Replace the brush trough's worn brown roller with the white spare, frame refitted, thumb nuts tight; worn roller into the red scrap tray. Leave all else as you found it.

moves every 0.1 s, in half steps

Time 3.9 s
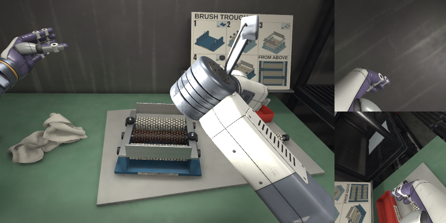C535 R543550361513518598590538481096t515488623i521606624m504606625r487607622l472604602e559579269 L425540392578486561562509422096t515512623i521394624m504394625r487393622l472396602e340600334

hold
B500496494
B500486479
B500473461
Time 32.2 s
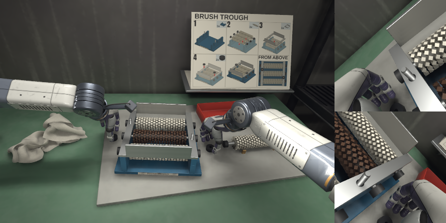C535 R539616377500600500465500593046t515516624i521578625m504577625r487578622l473581609e576564277 L456615388500600500498500400038t515479625i521427626m504427626r488426622l473425609e373560351

R506414494512512503500 L513394487506504500500e505444490
R508414492518518505500 L527396473510504499500e517444489
R511420487524522507500 L544408456516506499500e531446488
R515426485530526508500 L559422443522510499500e543448488
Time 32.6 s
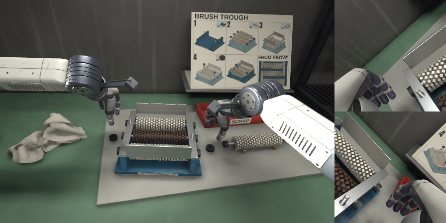C535 R541599375497599512475488596049t515515624i521579625m504580625r487580622l473582609e578561270 L460595384501600506495506400036t515479625i521428626m504428626r488427622l473425609e375548349

R515440483534530506500 L571446430528512499500e556458489
R515452483534532504500 L578466424532512496500e568466491
R511474487532528502500 L582486422532512496500e578474490
R509490490526522503500 L584498420532514496500e587480486
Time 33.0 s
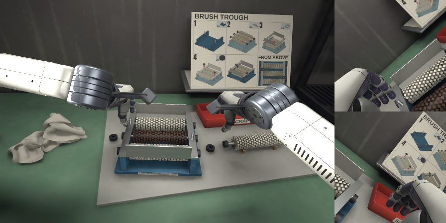C535 R544588373499594535496465594049t515515624i521579625m504580625r487580622l473582609e580564259 L475586370504596527488527405036t515479625i521428626m504428626r488427622l473425609e388541347

R506502494516514501500 L586504416534514494500e593484481
R504500498508506502500 L582502420532514494500e595492479
L571502430528512495500e585514486
L553504447522510495500e566524491
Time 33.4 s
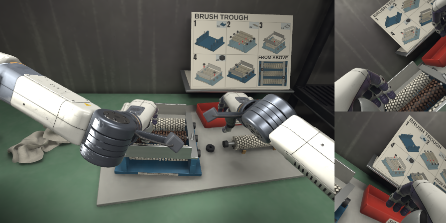C535 R545588373500591542502458591049t515515624i521579625m504580625r487580622l473582609e580566256 L492586355510588546481548414036t515479625i521428626m504428626r488427622l473425609e406540343

L532508468514506495500
L515508487
L504514496
L500516500
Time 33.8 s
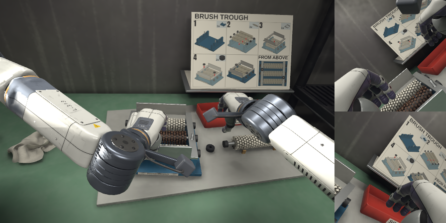C535 R544588373500591542502458591049t515515624i521579625m504580625r487580622l473582609e580566256 L496588351513585552480553418036t515479625i521428626m504428626r488427622l473425609e412543342

L500514500
hold
hold
R500500498
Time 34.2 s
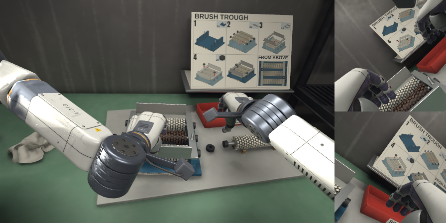C535 R544588373500591542502458591049t515515624i521579625m504580625r487580622l473582609e580566256 L496590350513585551479553418036t515479625i521428626m504428626r488427622l473425609e413544342

hold
L500502500
L500510500e500516506
L500522500t500494500i500505500m500506500r500506500l500506500e503536512
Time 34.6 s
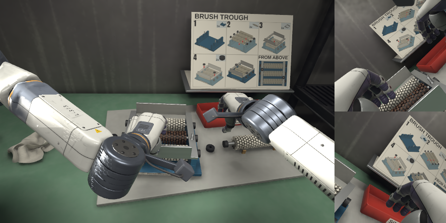C535 R544588372500591542502458591049t515515624i521579625m504580625r487580622l473582609e580566256 L496591350513585551479553418036t515479625i521428626m504428626r488427622l473425609e413544343

L500536500e505554516
L500544502t500494500i500506500m500506500r500506500l500506500e505560516
L500544500t500494500i500506500m500506500r500506500l500505500e503566516
L500536500t500494500i500506500m500506500r500506500l500505500e503558512
